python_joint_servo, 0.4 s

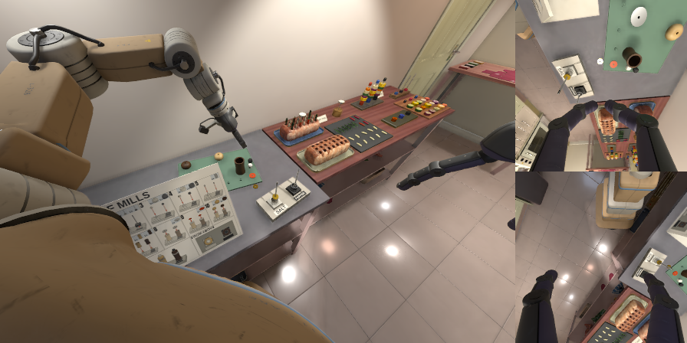R joints 135 15 -109 92 -84 43 72, 375 -166 438, 0 0 -100, 0 100 0, 126, tips 0 -74 146, 0 74 147. L joints 108 55 -106 99 -66 6 11, 475 332 292, 31 -21 -93, 56 83 0, 9, tips 0 13 146, 0 -13 147. Torso joints 671. Base. Head 30 48. Camera 84 42 679, 58 33 -75, 50 -87 0
right.servo_j([2.361, 0.260, -1.898, 1.608, -1.462, 0.750, 1.261])
right.gripper.move(0.126)
right.move_thumb(0.000, -0.074, 0.146)
right.move_index(0.000, 0.074, 0.147)
left.servo_j([1.893, 0.957, -1.842, 1.720, -1.148, 0.110, 0.199])
left.gripper.move(0.009)
left.move_thumb(0.000, 0.013, 0.146)
left.move_index(0.000, -0.013, 0.147)
torso.move(0.671)
base.move(0.000, 0.000, 0.000)
head.move(0.524, 0.839)

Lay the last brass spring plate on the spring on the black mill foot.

right.servo_j([2.362, 0.258, -1.896, 1.608, -1.462, 0.751, 1.263])
left.servo_j([1.772, 0.828, -1.826, 1.783, -1.121, -0.128, 0.618])
left.gripper.move(0.021)
left.move_thumb(0.000, 0.019, 0.146)
left.move_index(0.000, -0.019, 0.147)
